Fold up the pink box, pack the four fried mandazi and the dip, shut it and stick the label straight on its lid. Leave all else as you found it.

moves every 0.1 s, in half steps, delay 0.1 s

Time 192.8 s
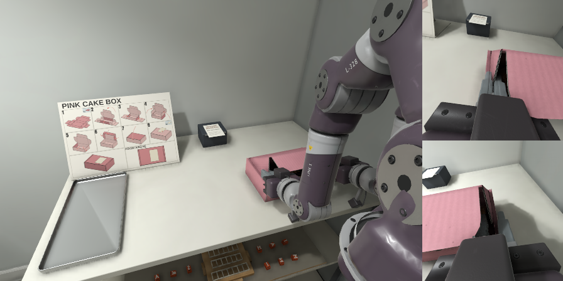C532 R600615399478537590597497524022e612526346 L545616386479537591598502521006e557526336

R511482457e505482465
R524472440 L495502497
R543476454
R564484474
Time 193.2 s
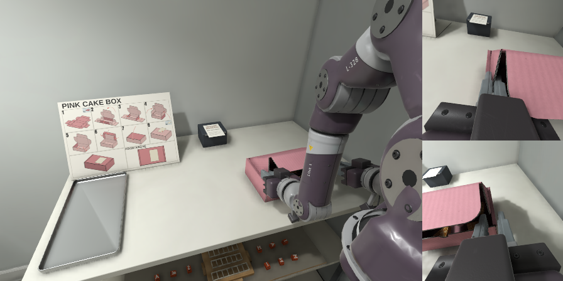C532 R604612390479537590597496524022e613522341 L544617386479537591598503522006e557526336

R584490494
R582484502496496491507
R545462496490484463500
R512444489485472441508
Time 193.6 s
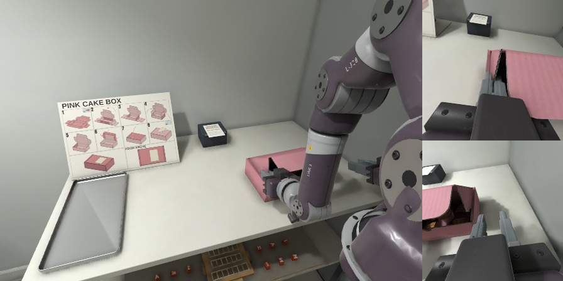C532 R620608389479541589596490528029e628519346 L544617386479537591598503522006e557526336

R497436486484466435500
R495434485484462435508
R498436485482458439500
R485444490482452443503
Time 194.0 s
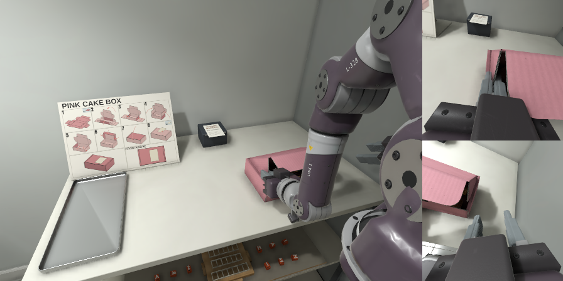C532 R620594386481561577571454554045e631494342 L544617386479537590598503522006e557526336

R450460504486444448500
R420474513489440455503
R405480518491438459500
R403486519493440467500
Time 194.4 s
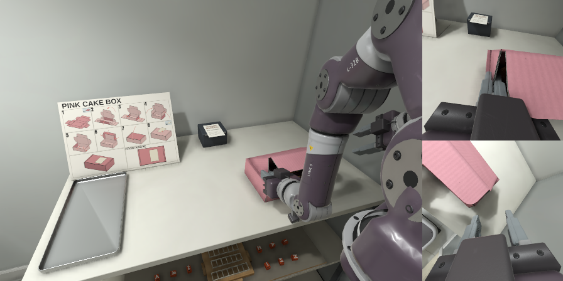C532 R608587387478576561521442579051e629477335 L544617385478537590598503522006e557526336

R401496510492450479500
R400506500495464490500
R399516490493480503500 L498500499500502500500
R413520485494492510500
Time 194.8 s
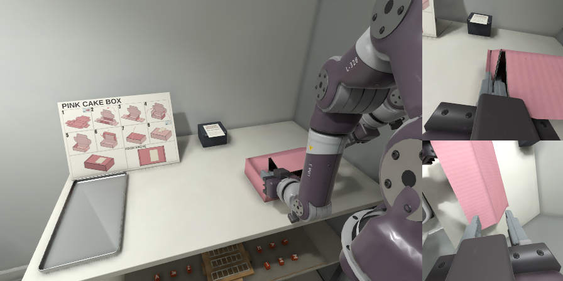C532 R587587389471582549486445583051e620476337 L544617385479537590598503522006e557526336

R451512488
R484502495498498503500 L501500498
hold
hold
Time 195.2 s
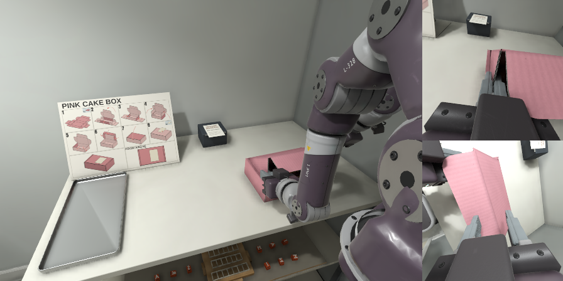C532 R578589388467582546486447584051e614479338 L544617386479537591598503521006e556527336

hold
hold
hold
R499514509504494498500
R500526519506490494500 L501500498498500499516
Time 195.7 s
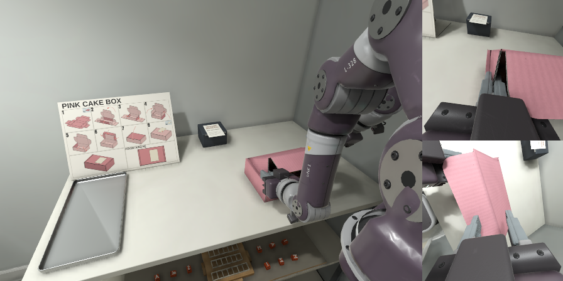C532 R578589388467582546486447584051e614479338 L544617385479537591598503521006e556527336

R500518514506494494500 L500500500
L502498494
R500498496500500500500 L507484467
L509474437
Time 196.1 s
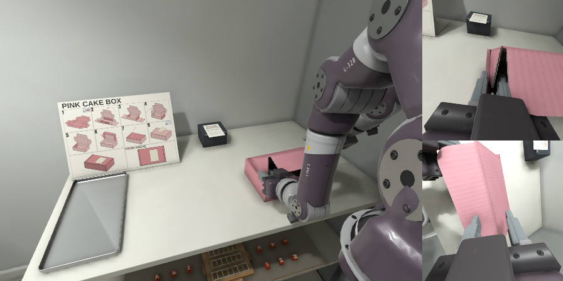C532 R578593391467582547480445581050e613483341 L544617385480538590598502521022e556526336

L488474433
L458480443
L431488456499500502500
L417490471492502505515
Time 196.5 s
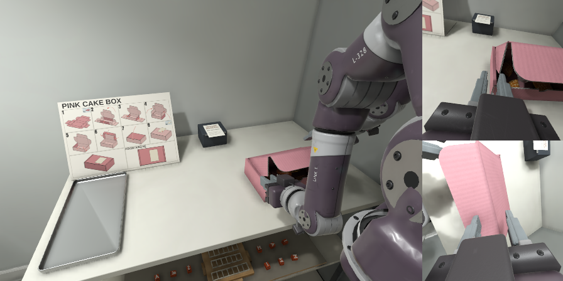C532 R578593390467582547481445581050e613482341 L541612372480538590598503521022e554523333

L436486500471510515500
L463480524448520529528
L477476535437526531500
L482474536434532529514
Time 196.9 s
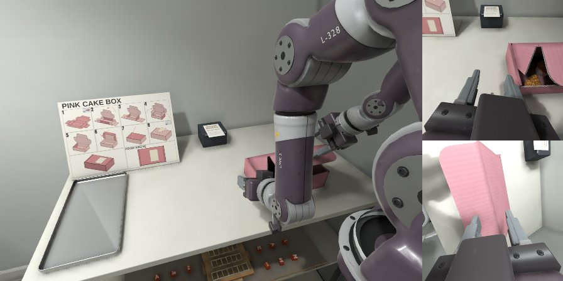C532 R578593391467582547480445582050e613482341 L527610372481554582598518511051e537509332

L480472535434536525500
L478472538438540520509
L478478560452546519500
L478484586467552522506
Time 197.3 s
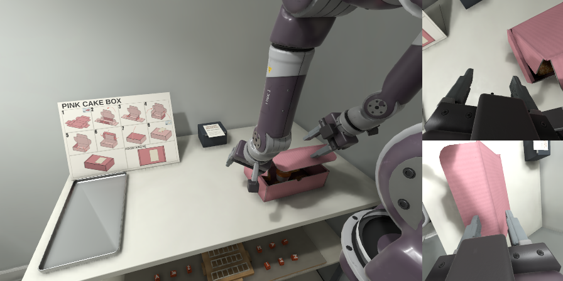C532 R578593390467582547481445581050e613483341 L522604380486584552590532472074e535489332

L474490607479554525500
Re499500502 L475496617488556526506e492548542
Re498500503 L475498621493558526500e493560545
L479498619494556525504
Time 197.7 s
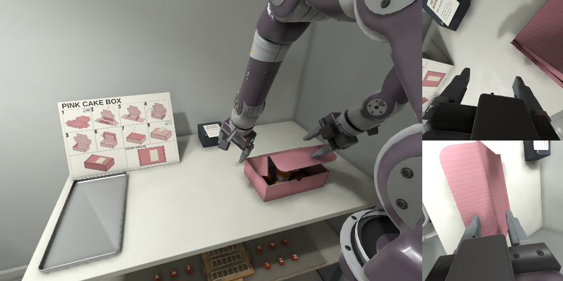C532 R578593390467582547481445582050e613482341 L517603402489591541563538433086e533493340

L503502606495546518500
L536508589498534511500
L578514567503518502500
L612518548504506493500
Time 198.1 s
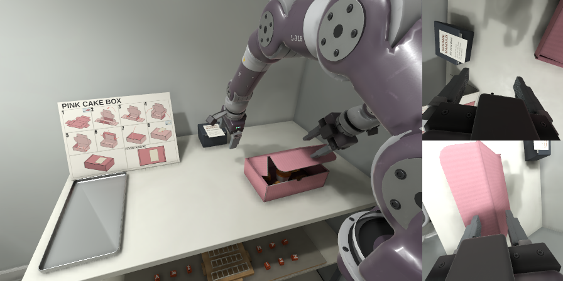C532 R578593390467582547481446582051e613482341 L517604426491591540530540413090e534508349

L625520539505502489500
L619522536504502490500
L575514520502500494500
L530504505
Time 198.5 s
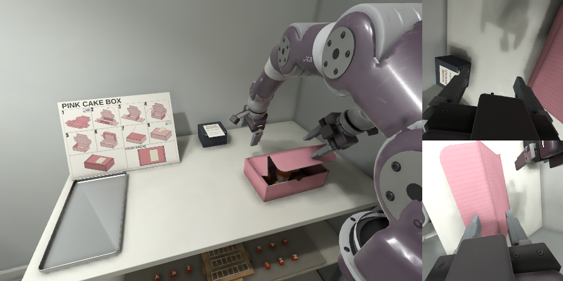C532 R578593390467582547481445582050e613482341 L541609436497591541528540413090e546517354

hold
hold
hold
L501498498501500498500
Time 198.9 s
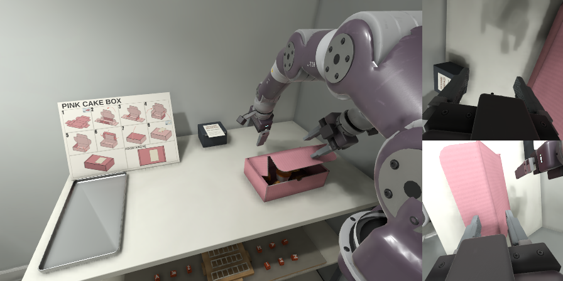C532 R578593390467582547481445582050e613482341 L544609437498591542529540413090e547518355

hold
R500498500500498500500 L522510502501500498500
R500496504501498498500 L554530508500500496500
L574540514502500494500
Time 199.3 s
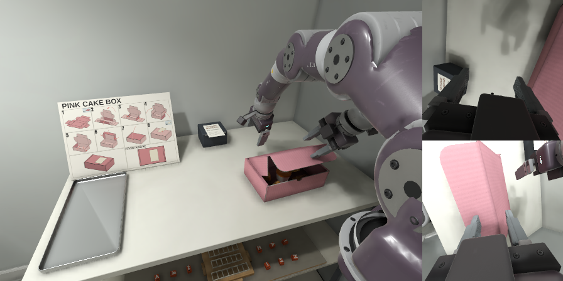C532 R578593390467582547480446581051e613482341 L546610437499591542530540413090e548519355

L579542514502500494500
L562534504500500496500
L535522487500500496500
R498512499 L514510483
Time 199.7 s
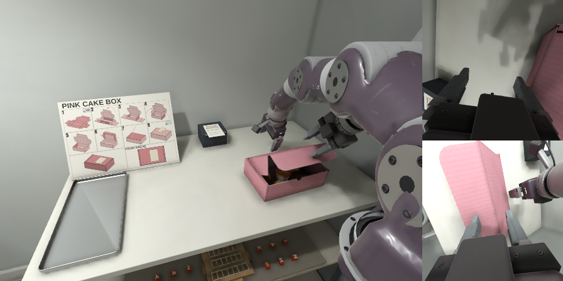C532 R578593391467582547480445581050e613482341 L561619440503591542531539413090e555530356

R497532501 L503502488
R496542510
R494542520
R493542522503500499500
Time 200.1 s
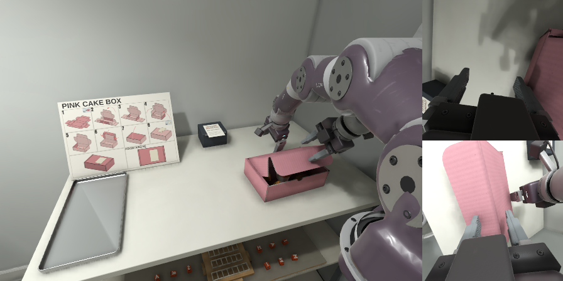C532 R578599392467582547479446581051e611487344 L563620438504590542532539414090e556529356

R494540517
R496534510
R501526498
R503522492
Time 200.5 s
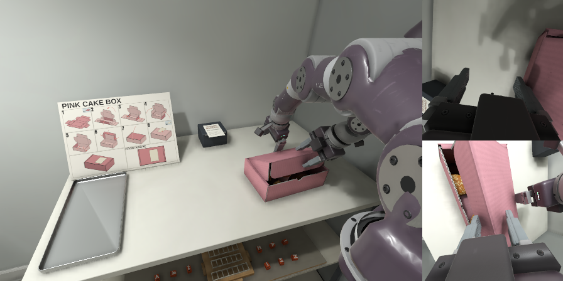C532 R577608395468582547479445581051e609495348 L563620438504591542532539414090e556529356

R502524489502500501515
R502522482
R501516472499498502500
R502508475
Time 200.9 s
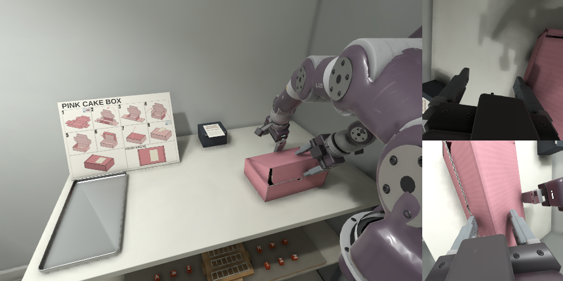C532 R577613393468582548479445581066e607499349 L563620438504591542532539413090e556529356

hold
hold
hold
R502504494 L497496501
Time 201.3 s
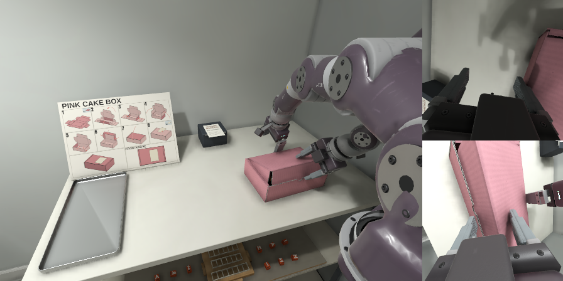C532 R577614391466581547479444580066e607500348 L563620438504591542532538413090e556529356

R506518487 L485470512502498501500
R509532482498498499500 L471440519502496501496
R508540484 L463432502500492500500
R506540487 L458438476496488500491
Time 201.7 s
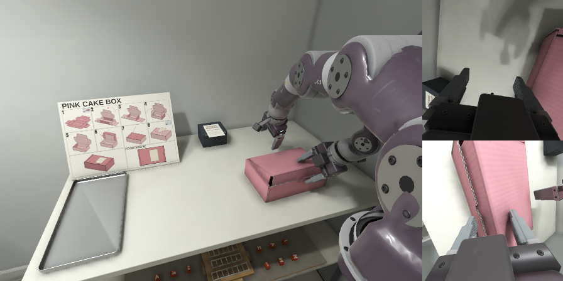C532 R578617389466582547478445580066e606503349 L560614440503591542533539414086e554526356

R504532490 L451454450493482496500
R504522493 L445470430492476495491
R503512495 L440478419490472494500
R503500495498500499500 L440480419490470494491
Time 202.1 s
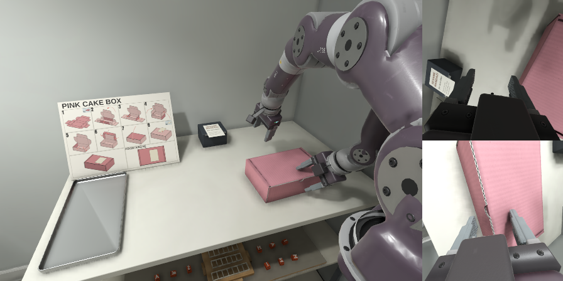C532 R579624388466582547478445580067e605509350 L549604431500592539545535418068e549509352

R504480493 L441482422490470494500
R503458492 L441482422490468494491
R502444494 L442480420490468494500
R502446494 L447480423490470494500
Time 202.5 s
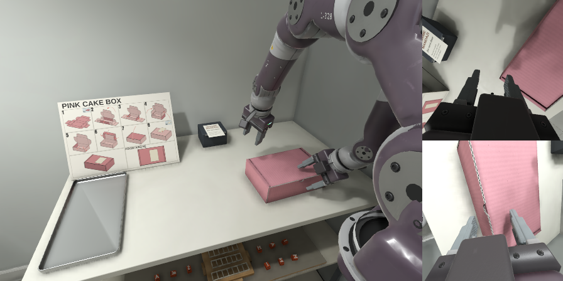C532 R579620387466582546478445581066e606505349 L536600415497594533565527428050e543496345

R500466496 L466488452493480496500
L489496484
R501498503
hold
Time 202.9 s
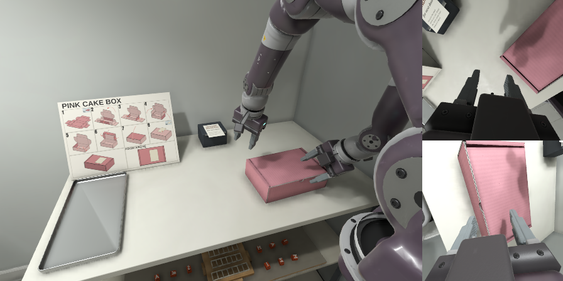C532 R579613386467582546478445581066e608498347 L528597404496596528575522438050e539491341

hold
hold
R500496496 L502496494
R502496497 L502496494
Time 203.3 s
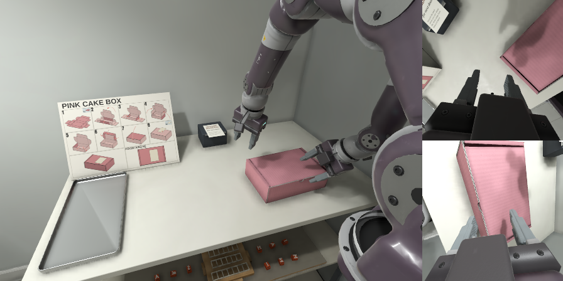C532 R579613386466582546478445581066e608498347 L528598404496596528575521437050e539491341

hold
hold
hold
R517492499487522506495 L488504504523512512497
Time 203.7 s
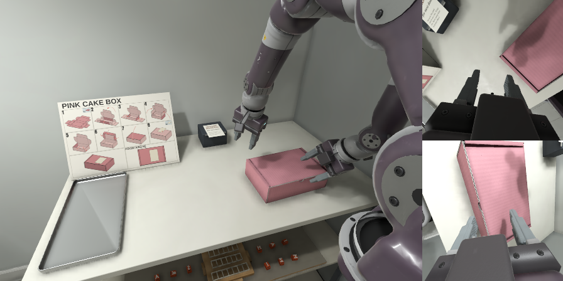C532 R579613386466582546478445581066e608498347 L529597404496596528575521437050e539490341

R531486500472546511489 L479508510547526523496
R536484499467554510500 L477508509556530528500
R538484500469556508495 L473506509555528533500
R538484500469556508500 L469506508554524539500
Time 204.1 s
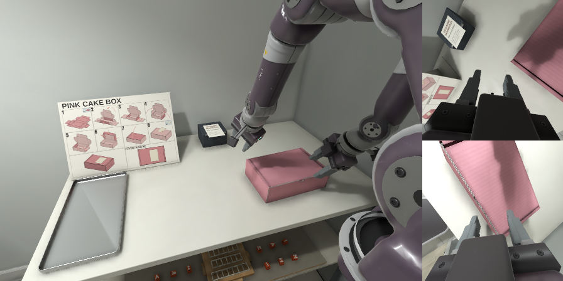C532 R586610386475588539510462592050e610493347 L524599406488581558557553438046e538492337

R535484501471556508494 L476506511552522541500
R537486502472558506500 L485512519553522536497
R538484500473558504495 L499520528551526532500
R536484499475558503500e510478518 L510524533552528531500
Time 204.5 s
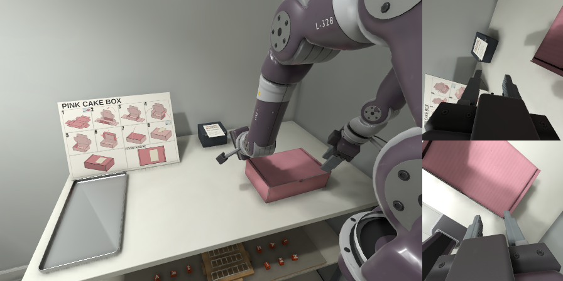C532 R594607387484595528551484584039e615488349 L520602410483548586528586457043e535506337

R536484499476560501495 L514524530549528527500
R537484502476562501500 L509514515531518518500
R538484500477562499494 L503504502
R537484498478560498500
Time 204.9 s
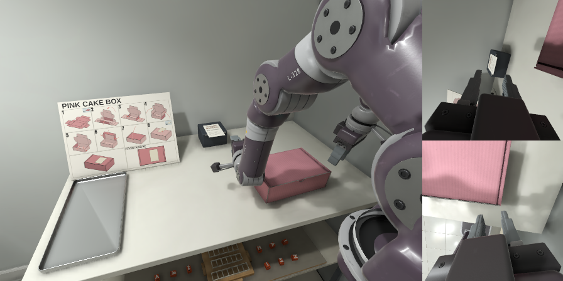C532 R601603387493599515584498554028e617484352 L521606416492521598508598480043e532528339

R535484496481556497500
R520488498489536498500
R506496499497512498500 L501498498
hold
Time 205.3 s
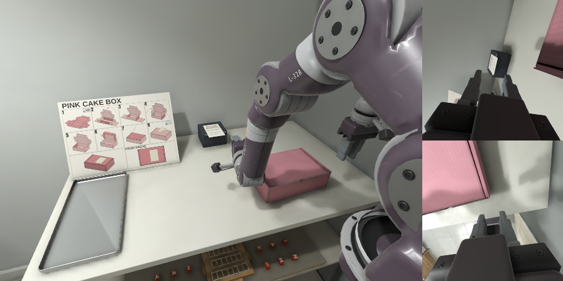C532 R607601387497600505597501523028e621482354 L522606416492520598508598480043e532528339

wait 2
R501498498
hold
L500500500
hold
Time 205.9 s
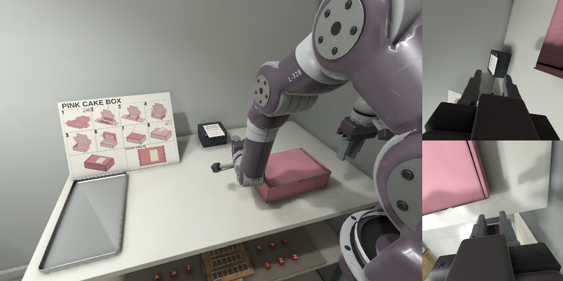C532 R607601387498600505597501523028e620482354 L522606416492520598508598480043e532528339

L501498498
hold
hold
B504501501
B515502502
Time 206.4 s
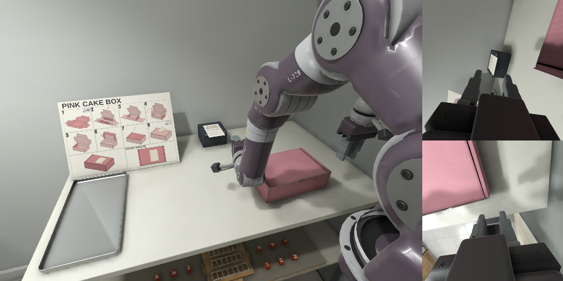C532 R607601387498600505597501523028e620482354 L522606416492520598508598480043e532528339

B529505505
B540507507
B545508508
B544507507
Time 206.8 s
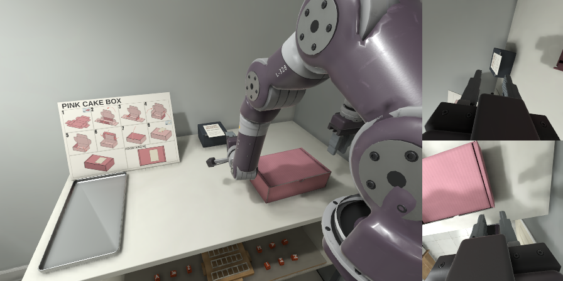C532 R601600397498600505597501524028e615482365 L516606424491520598508598481043e526528349

B538506506
B525504504
B510502502
hold
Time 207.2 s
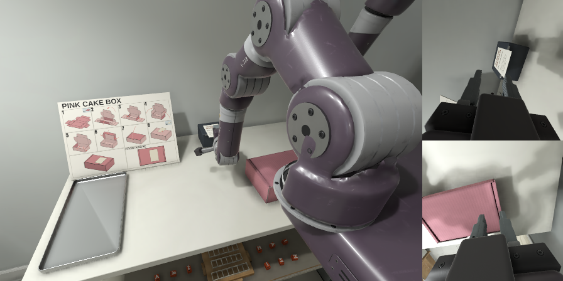C532 R591602414498600504597501526028e607482380 L505607440489521597509598480043e518528363

hold
hold
hold
hold
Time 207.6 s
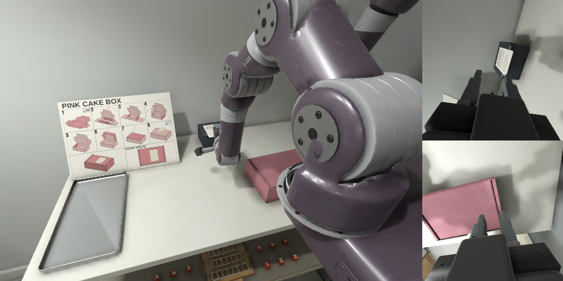C532 R592600412498600505596501526028e607482380 L506606438489520597509598481043e518528363

hold
hold
hold
R499498497 L506502506513506509500
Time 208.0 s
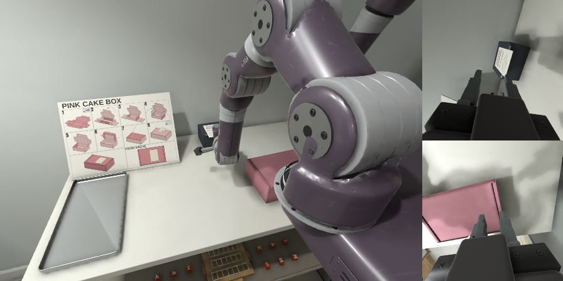C532 R592601414498600504596501526028e606482380 L506607439489521597509598480043e518528363

R496498500 L509510515524512515500
L506510509517510511500
hold
hold
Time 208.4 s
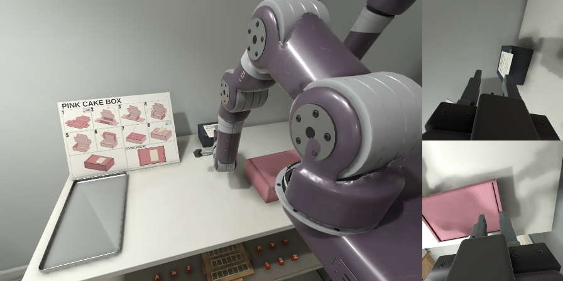C532 R591601413498600505596501526028e606482380 L507608441494509599501600491043e517537363

R502498497
hold
L502498501
R500500500
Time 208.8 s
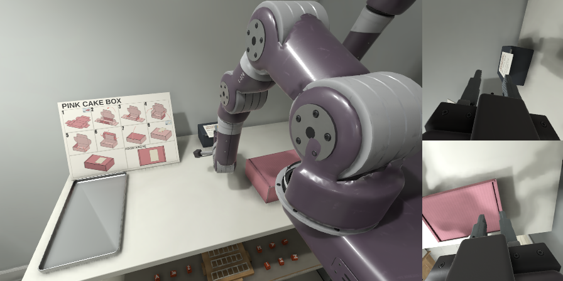C532 R591601413498600505596501526028e606482380 L507608441494509599501600491043e517537362

R500500500 L501498498
hold
hold
hold
L499530516500500500493
